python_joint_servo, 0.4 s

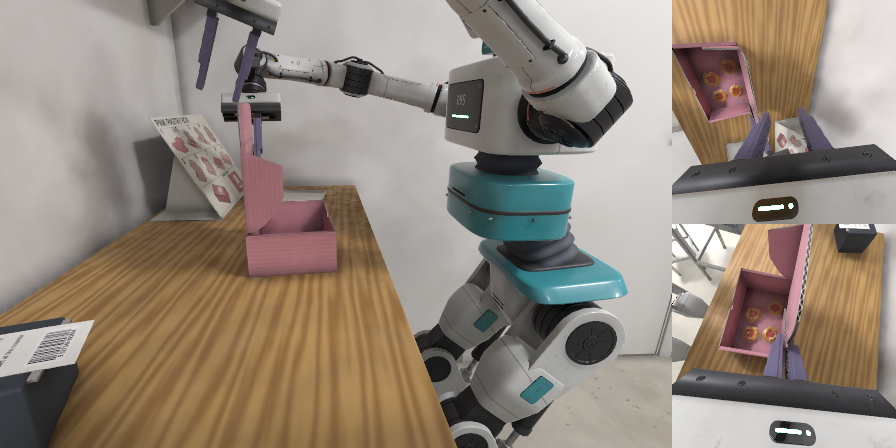R joints 105 15 -101 50 -46 80 -65, 585 -11 168, -7 53 -85, 99 13 0, 5. L joints 127 17 -105 58 116 -82 -40, 617 87 322, 38 -19 -90, 92 20 34, 52. Torso joints 277. Base. Camera 422 812 290, -2 -95 -30, -100 2 -1
right.servo_j([1.838, 0.253, -1.758, 0.867, -0.794, 1.394, -1.129])
right.gripper.move(0.005)
left.servo_j([2.225, 0.292, -1.831, 1.009, 2.030, -1.426, -0.699])
left.gripper.move(0.052)
torso.move(0.277)
base.move(0.000, 0.000, 0.000)

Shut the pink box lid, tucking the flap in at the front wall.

right.servo_j([1.837, 0.247, -1.759, 0.853, -0.793, 1.400, -1.131])
right.gripper.move(0.000)
left.servo_j([2.228, 0.364, -1.841, 1.178, 2.084, -1.417, -0.635])
torso.move(0.275)
